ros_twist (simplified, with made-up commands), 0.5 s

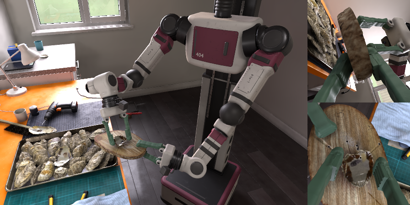R 529 -138 822, 25 48 -84, 89 -45 1, 46. L 496 -72 790, 31 -93 17, -6 16 99, 19. Camera 935 319 1337, -68 -51 -52, -60 80 -1

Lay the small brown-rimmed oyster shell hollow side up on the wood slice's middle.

right_twist: {linear: {x: 0.000, y: -0.001, z: -0.002}, angular: {x: 0.00, y: 0.00, z: 0.00}}
right_gripper: {position: 0.063}
left_twist: {linear: {x: 0.000, y: 0.000, z: 0.000}, angular: {x: 0.00, y: 0.00, z: 0.00}}
left_gripper: {position: 0.001}
